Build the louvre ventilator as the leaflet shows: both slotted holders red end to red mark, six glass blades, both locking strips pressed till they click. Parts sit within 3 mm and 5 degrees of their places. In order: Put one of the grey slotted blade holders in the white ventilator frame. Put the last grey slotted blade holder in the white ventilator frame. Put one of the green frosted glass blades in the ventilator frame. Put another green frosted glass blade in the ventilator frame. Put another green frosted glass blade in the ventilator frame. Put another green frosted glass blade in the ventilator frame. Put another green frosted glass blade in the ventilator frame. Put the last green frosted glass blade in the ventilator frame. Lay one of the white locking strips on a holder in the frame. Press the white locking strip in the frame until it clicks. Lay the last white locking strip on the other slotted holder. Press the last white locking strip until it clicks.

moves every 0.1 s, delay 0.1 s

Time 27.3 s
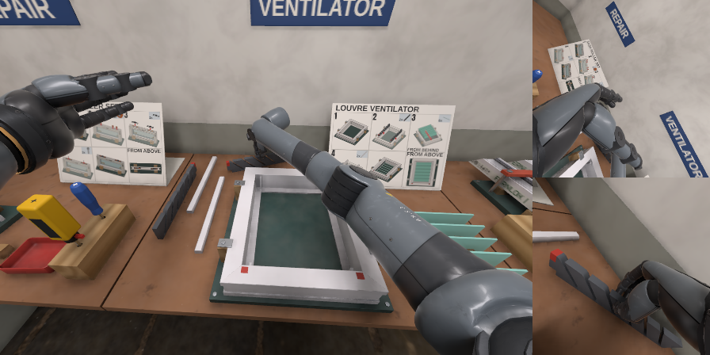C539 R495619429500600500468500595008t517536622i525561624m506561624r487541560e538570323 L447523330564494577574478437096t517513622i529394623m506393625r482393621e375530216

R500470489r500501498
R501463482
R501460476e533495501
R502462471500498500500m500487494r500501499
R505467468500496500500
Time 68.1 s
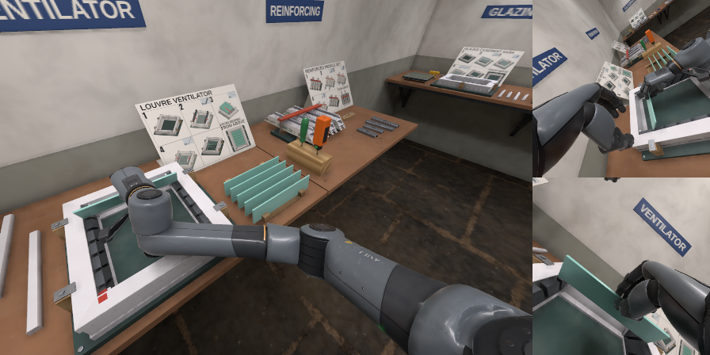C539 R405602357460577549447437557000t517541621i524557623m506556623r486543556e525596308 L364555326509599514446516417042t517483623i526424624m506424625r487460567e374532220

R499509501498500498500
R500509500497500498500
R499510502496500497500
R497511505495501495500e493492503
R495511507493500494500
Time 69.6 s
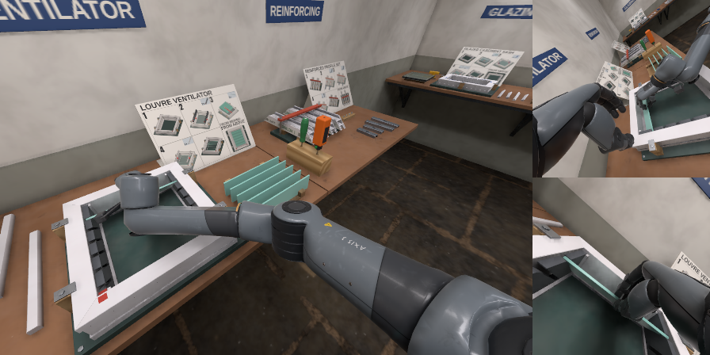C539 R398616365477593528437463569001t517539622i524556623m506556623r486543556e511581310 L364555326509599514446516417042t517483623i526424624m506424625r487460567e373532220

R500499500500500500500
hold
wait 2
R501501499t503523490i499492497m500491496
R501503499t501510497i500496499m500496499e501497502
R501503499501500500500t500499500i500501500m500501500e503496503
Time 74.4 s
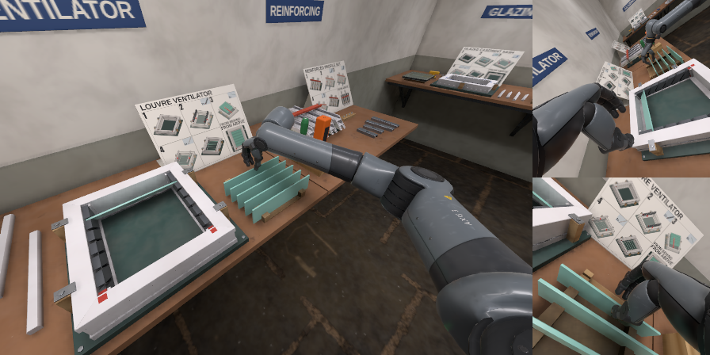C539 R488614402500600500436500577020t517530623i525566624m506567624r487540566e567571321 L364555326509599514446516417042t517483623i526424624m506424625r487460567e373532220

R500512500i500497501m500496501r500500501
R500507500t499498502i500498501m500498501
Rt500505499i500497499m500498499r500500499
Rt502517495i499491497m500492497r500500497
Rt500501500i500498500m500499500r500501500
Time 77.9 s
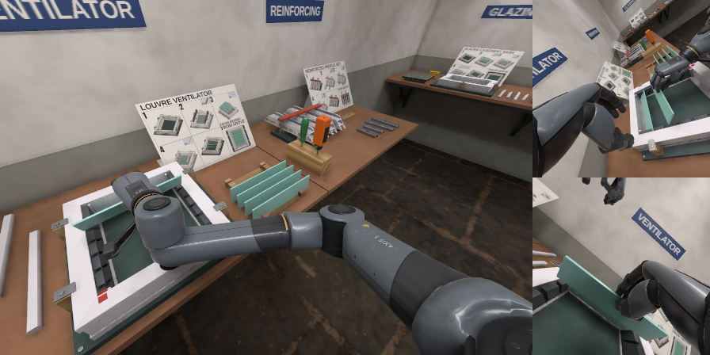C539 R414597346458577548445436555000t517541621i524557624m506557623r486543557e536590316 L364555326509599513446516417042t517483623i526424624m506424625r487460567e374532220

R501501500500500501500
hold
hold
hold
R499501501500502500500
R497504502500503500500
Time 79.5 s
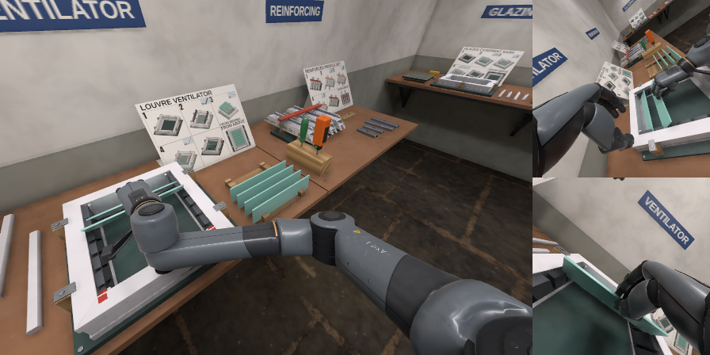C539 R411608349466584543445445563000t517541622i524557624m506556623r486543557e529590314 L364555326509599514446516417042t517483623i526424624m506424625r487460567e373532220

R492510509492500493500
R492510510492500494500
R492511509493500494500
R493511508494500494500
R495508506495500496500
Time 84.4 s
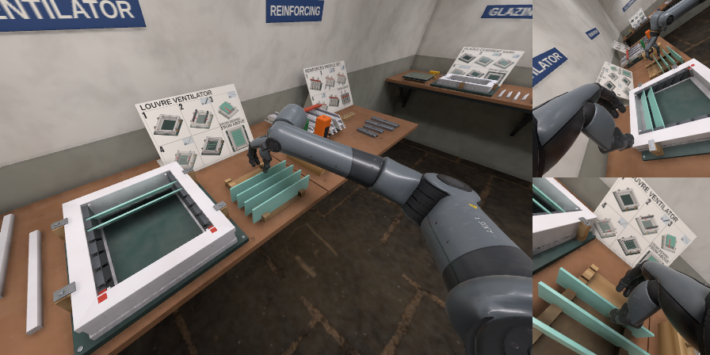C539 R495608395500600501435500576035t517521624i526572625m506572625r487540567e577572318 L364555326509599514446516417042t517483623i526424624m506424625r487460567e373532220

R500515500t500506500i499494500m500493500
R500516500499501500500t500505500i499494500m500495500
R501515500t500505500m500498500
R501512499500501500500t500502499i500498499
R500507499t500509497i500495498m500495498r500500498
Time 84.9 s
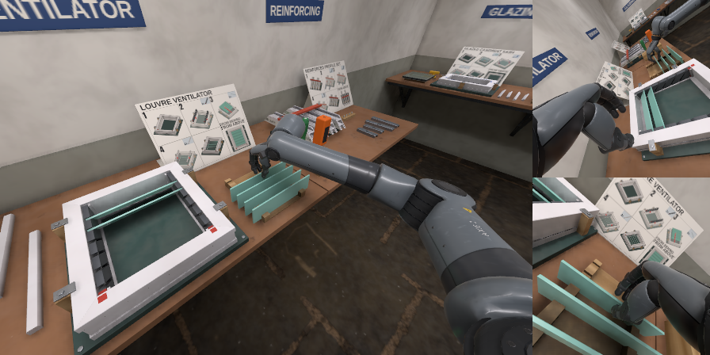C539 R495616395500600500436501577015t517530624i525562625m506562625r487540567e577575317 L364555326509599514446516417042t517483623i526424624m506424625r487460567e373532220

R500502500t500502500i500500499m500499500r500500501
Ri500501501r500500501
Ri500502501r500500501
Rt500501500i500500501m500498500
Rt500505500i500495500m500495500
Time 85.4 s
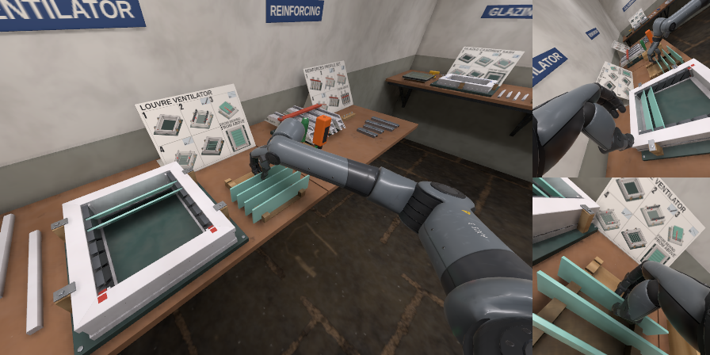C539 R495617395500600500436500577012t517533624i525561625m506561625r487540567e577576317 L364555326509599514446516417042t517483623i526424624m506424625r487460567e373532220

hold
Rt500505500i499494500m500495500
Rt500505500i499494500m500499500
Rt500501500i500499500
Rt501512496i500495497m500494497r500500499
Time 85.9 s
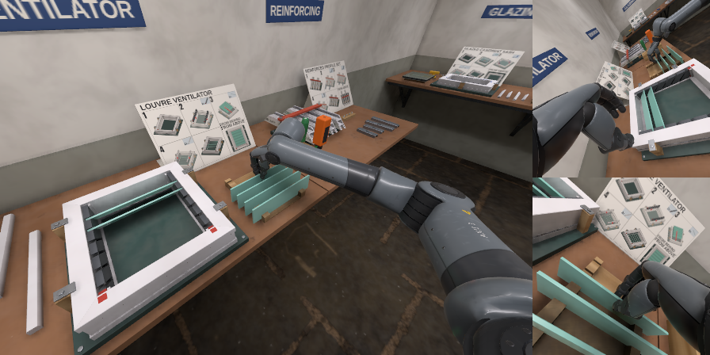C539 R495617395500600500436500577002t517537624i524556626m506557625r487540567e577576317 L364555326509599514446516417042t517483623i526424624m506424625r487460567e373532220

Rt503523490i499489495m500488494r500500497
R500499500t504530485i499484493m500485492
R500494500t504528486r500500497
R500488499t504528486i499484493m500484492r500500497
R497479497r500500497
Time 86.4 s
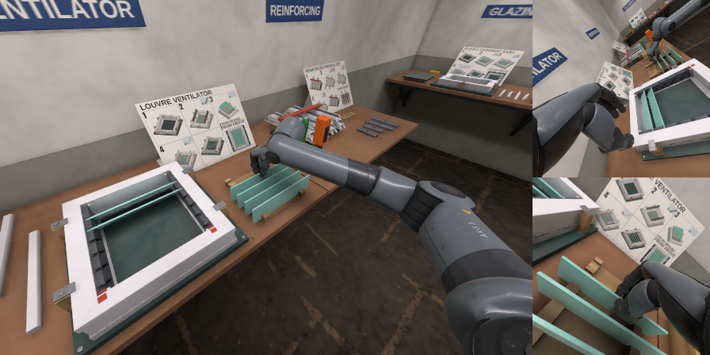C539 R495616395500600500436500577000t517540623i524556625m506556625r487540563e577576317 L364555326509599513446516417042t517483623i526424624m506424625r487460567e373532220

R494470494501500501500r500500497
R487466488502500501500e500487503
R479466482502500502500i499483493r500500497e497488504
R471468476503500503500e495492504
R466472471505499504500
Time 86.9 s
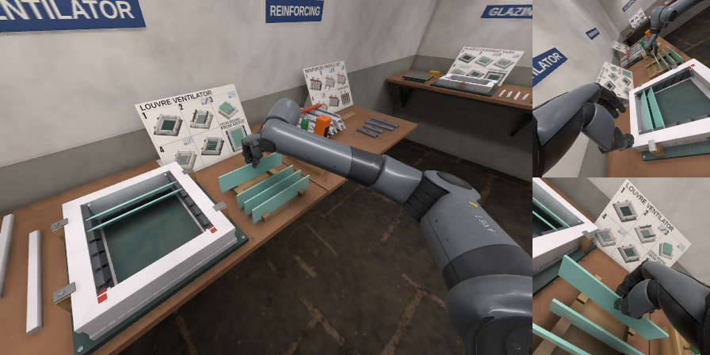C539 R485598388497600504436495577000t517540623i524556625m506555625r487541558e576570319 L364555326509599513446516417042t517483623i526424624m506424625r487460567e373532220

R463479468506499505500r500501499
R462485466507499506500
R461493465508498507500
R460499465509498508500r500501499
R460502465510499508500
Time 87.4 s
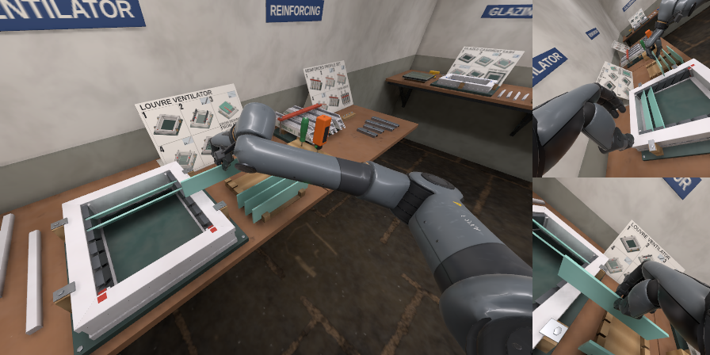C539 R466591372487598517436479574000t517540623i524556625m506555625r487541557e571572320 L364555326509599513446516417042t517483623i526424624m506424625r487460567e373532220

R459502464510498509500
R459502463510498509500e478520498
R460502464510498509500e475518498
R460502464510498509500e472520496
R460503465510499509500e469520494
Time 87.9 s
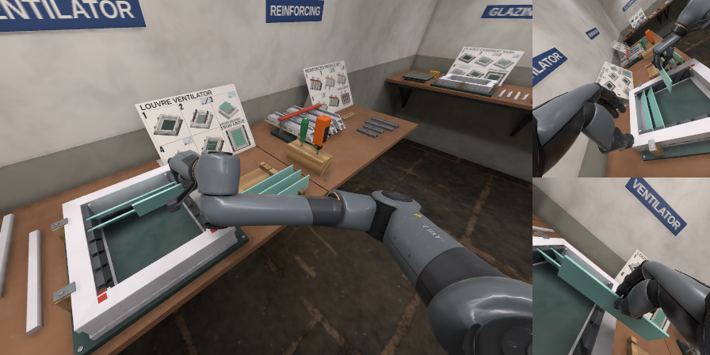C539 R440593352470588536440453565000t517540623i524556625m506555625r487542557e557586319 L364555326509599513446516417042t517483623i526424624m506424625r487460567e373532220

R461503466510499508500e468518493
R464505469509498508500e470516492
R472507476507498506500e478514492
R481508483505499504500e485510493
R490508490503500503500e492507495
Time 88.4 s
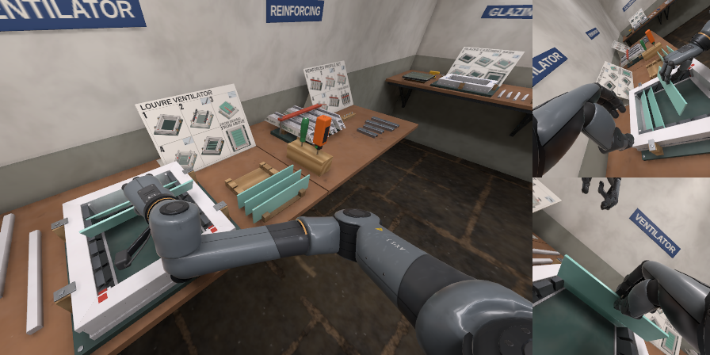C539 R423595339459578547445438556000t517540623i524556625m506555625r487542557e544593315 L364555326509599513446516417042t517483623i526424624m506424625r487460567e374532220

R497506496
R500504500
hold
hold
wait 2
R499501501
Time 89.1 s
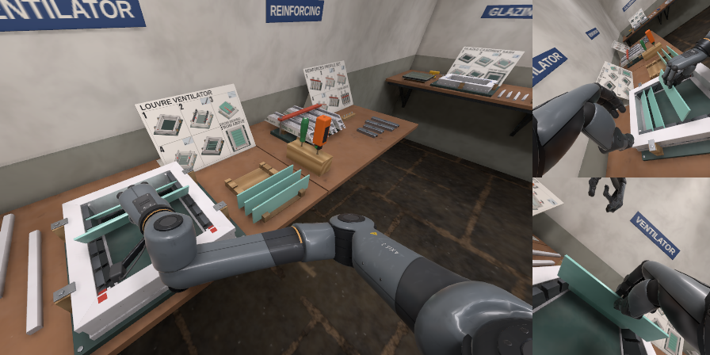C539 R421598337458577548446436555000t517540623i524556625m506555625r487542557e542595314 L364555326509599514446516417042t517483623i526424624m506424625r487460567e374532220

R498504502500501500500
R497507503
R496508504500501499500
R497508503499501499500
R498508502t505527487i499483492r500501500
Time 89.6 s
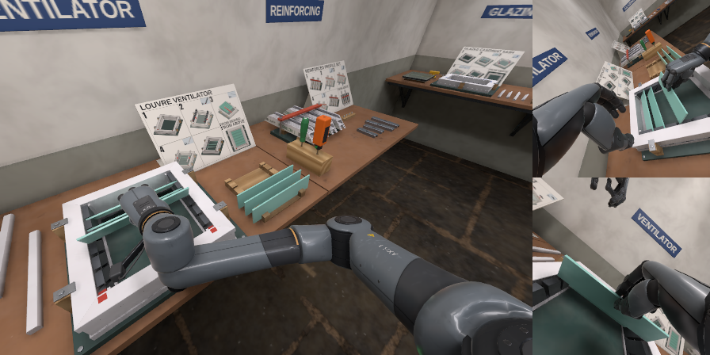C539 R420602339460578548446437556000t517540623i524556625m506555625r487542557e540596313 L364555326509599513446516417042t517483623i526424624m506424625r487460567e374532220

R500509501498500499500
R500509501497500497500
R498510503495500496500
R495510505494500495500
R494509507493500494500
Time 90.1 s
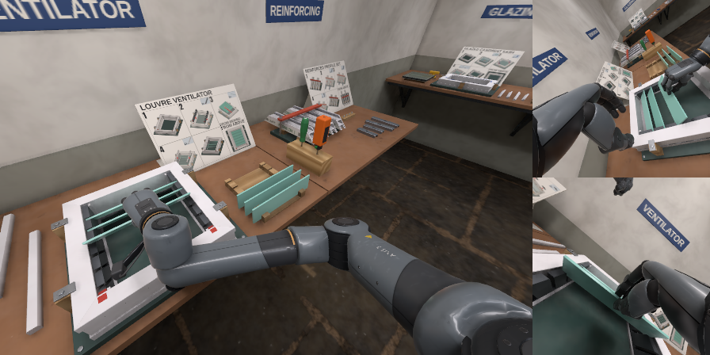C539 R418607340464583543443444560000t517539623i524555624m506554624r486543557e538596313 L364555326509599514446516417042t517483623i526424624m506424625r487460567e373532220

R493509509493500494500
R492510509492500494500e488489504
R492511509492500493500
R493511509493500493500
R493511508494500494500
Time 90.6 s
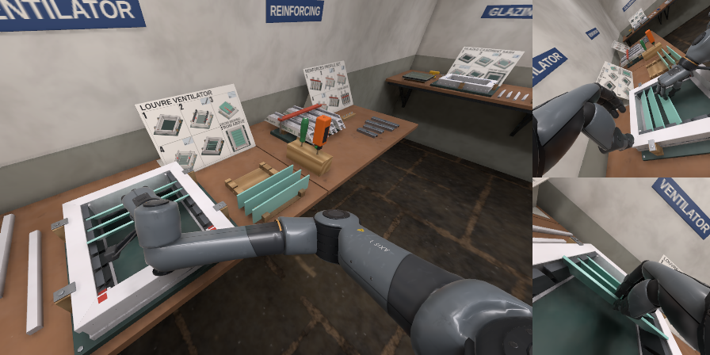C539 R415612345473591532438458566000t517538624i524554624m506554624r486543557e533592314 L364555326509599514446516417042t517483623i526424624m506424625r487460567e373532220

R495510506495500496500t504530486i499486494m500487493
R498507504
R500505502498500499500
hold
hold
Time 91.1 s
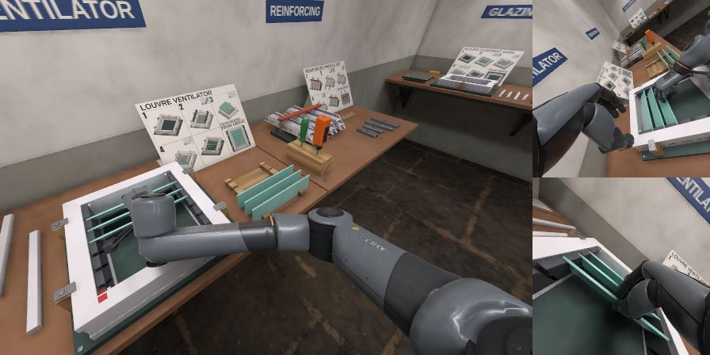C539 R413615347476593528436464568000t517537624i524554624m506554624r486543557e529590314 L364555326509599514446516417042t517483623i526424624m506424625r487460567e373532220

R500499500500500500500
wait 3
R501501500t503527488i499488495m500489495
R501503500t501512496i500495498m500495498
R501503499500500500500t500499500i500501500m500501500
R501502499501500501500t500499500
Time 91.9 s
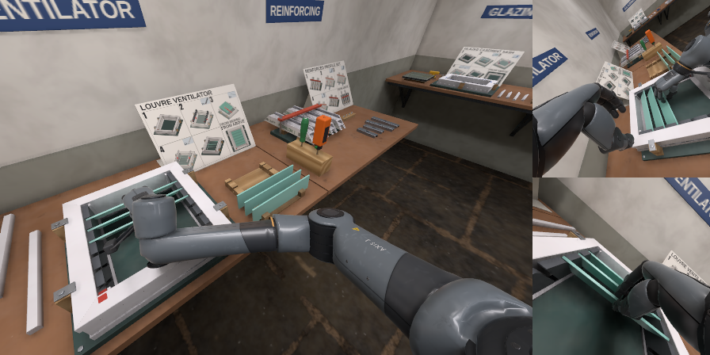C539 R413615347476593529437462568001t517536624i524555624m506554624r486543557e530591314 L364555326509599514446516418042t517483623i526424624m506424625r487460567e373532220

R502498498t500499500i500501500m500502500
R503493497t500498500i500501500m500502500
R506485498500499500500t500495500i500504500m500504500
R508477501500498500500t500490499i501511500m500510500r500498504
R510471508500496500500t500487499i501515500m500515500r500499505
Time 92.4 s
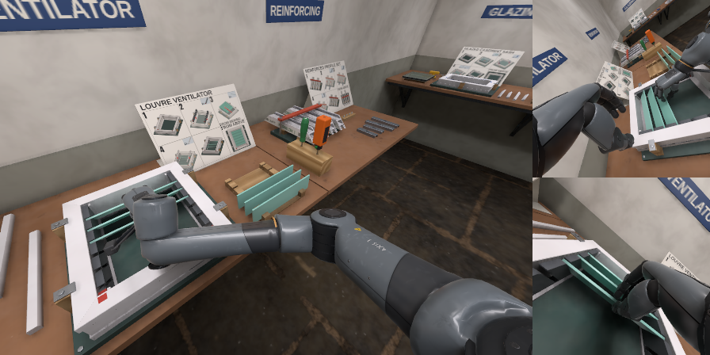C539 R414612346474592530437461567008t517533624i524557624m506557624r486543557e532591314 L364555326509599514446516417042t517483623i526424624m506424625r487460567e374532220

R510465516500493500500r500499505e514480513
R510462523500491500500r500499505e515475514
R510460526500490501500r500499505e515474513
R511460528500490501500r500499504e515474511
R511461528501490501500e512473510
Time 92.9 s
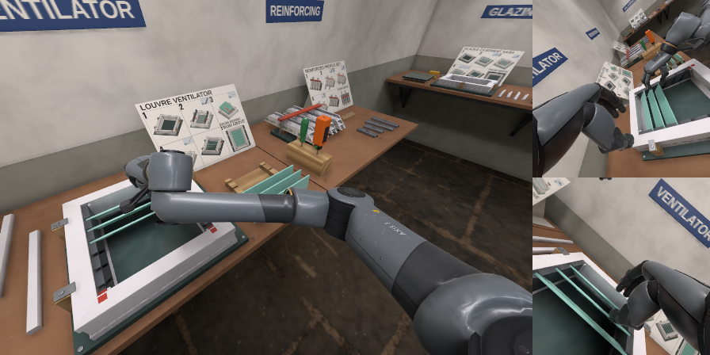C539 R419594356470592526428461558035t517521623i526572624m506572624r487541564e539580321 L364555326509599514446516417042t517483623i526424624m506424625r487460567e373532220

R509464525501491501500
R508469522500493501500t500501500
R506478516500495500500
R504486510500497500500
R502493505
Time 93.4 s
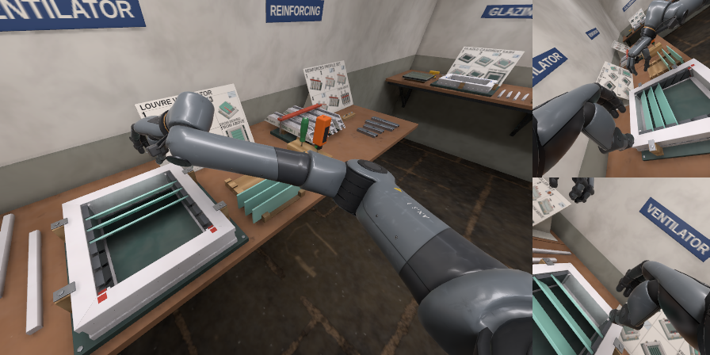C539 R424575368465591521421459545035t517521623i526572624m506572624r487540566e543566325 L364555326509599514446516417042t517483623i526424624m506424625r487460567e373532220

hold
hold
hold
B496500497
B483500487
B468501474
